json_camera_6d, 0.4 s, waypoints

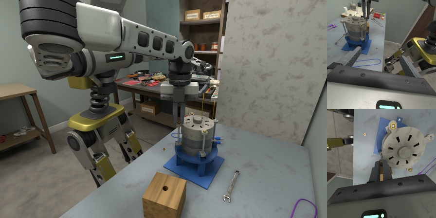R 51 34 523, 2 92 39, 99 4 -15, 9. L 127 -86 784, -55 63 -55, -80 -22 56, 110. Base. Camera 426, -2 -92 -39
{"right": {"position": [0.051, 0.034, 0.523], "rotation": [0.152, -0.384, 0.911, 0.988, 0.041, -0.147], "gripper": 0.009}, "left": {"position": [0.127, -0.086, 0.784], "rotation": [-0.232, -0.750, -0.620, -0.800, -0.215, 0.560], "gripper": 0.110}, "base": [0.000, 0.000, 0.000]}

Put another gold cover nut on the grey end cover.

{"right": {"position": [0.050, 0.035, 0.525], "rotation": [0.879, -0.204, 0.430, 0.476, 0.332, -0.815], "gripper": 0.000}, "left": {"position": [0.128, -0.086, 0.784], "rotation": [-0.232, -0.750, -0.620, -0.800, -0.216, 0.560], "gripper": 0.110}, "base": [-0.001, 0.000, 0.000]}
